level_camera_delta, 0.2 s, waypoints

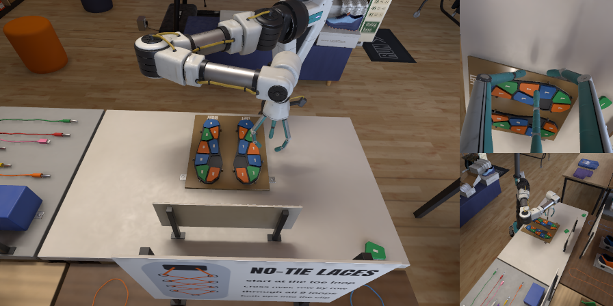R 157 667 587, 1 100 1, -27 1 -96, 54, tips 0 -33 199, 28 17 200, -29 17 199. Base. Camera 733, 2 78 63, 100 -3 0

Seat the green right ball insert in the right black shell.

R531500460499538501499t500501500i501500500m500500500 B500500500
